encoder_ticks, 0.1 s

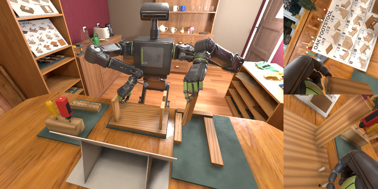R joints 100 19 -122 133 59 -103 142, 358 -139 828, 1 -20 -98, 87 -48 10, 0, tips 17 37 106, 19 54 108, 7 44 66, -10 42 59, -22 41 54. L joints 89 58 -62 110 69 -79 12, 528 258 1060, 25 22 -94, -85 52 -10, 38, tips 14 -10 125, 15 -82 125, 6 -44 67, -10 -41 59, -22 -41 53. Torso joints 349. Base. Camera 1055 164 1397, -81 -20 -56, -24 97 0
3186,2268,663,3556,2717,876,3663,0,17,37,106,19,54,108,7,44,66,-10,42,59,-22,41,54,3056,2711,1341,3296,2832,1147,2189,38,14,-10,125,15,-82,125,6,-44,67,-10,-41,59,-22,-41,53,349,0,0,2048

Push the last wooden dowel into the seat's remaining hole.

3187,2270,663,3557,2716,877,3662,0,18,39,105,20,50,106,7,44,66,-10,41,59,-21,41,54,3099,2699,1353,3327,2843,1039,2317,22,14,-16,125,15,-76,125,6,-44,67,-10,-41,59,-21,-41,53,349,0,0,2048
